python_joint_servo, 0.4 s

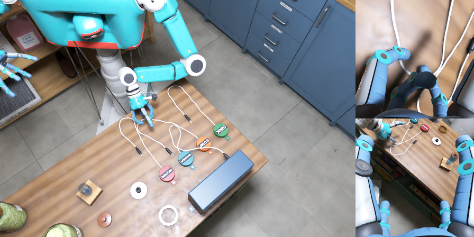R joints 38 54 -11 130 94 -71 111, 386 -142 328, 24 81 -54, 78 -49 -39, 126, tips 0 -73 123, 72 0 123, 0 72 123, -72 0 123. L joints 20 35 -54 125 -3 -107 -86, 371 242 13, 52 32 -79, 64 46 61, 66, tips 0 97 106, 18 0 123, 0 17 79, -18 0 123. Torso joints 469. Base. Camera 885 437 1086, -44 -4 -90, -8 100 -1
right.servo_j([0.663, 0.941, -0.184, 2.277, 1.640, -1.240, 1.937])
right.gripper.move(0.126)
right.move_thumb(0.000, -0.073, 0.123)
right.move_index(0.072, 0.000, 0.123)
right.move_middle(0.000, 0.072, 0.123)
right.move_ring(-0.072, 0.000, 0.123)
left.servo_j([0.344, 0.611, -0.941, 2.190, -0.048, -1.876, -1.497])
left.gripper.move(0.066)
left.move_thumb(0.000, 0.097, 0.106)
left.move_index(0.018, 0.000, 0.123)
left.move_middle(0.000, 0.017, 0.079)
left.move_ring(-0.018, 0.000, 0.123)
torso.move(0.469)
base.move(0.000, 0.000, 0.000)

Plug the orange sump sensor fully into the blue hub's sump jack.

left.servo_j([0.329, 0.589, -0.977, 2.217, -0.083, -1.915, -1.479])
left.move_thumb(0.000, 0.098, 0.106)
left.move_index(0.021, 0.000, 0.124)
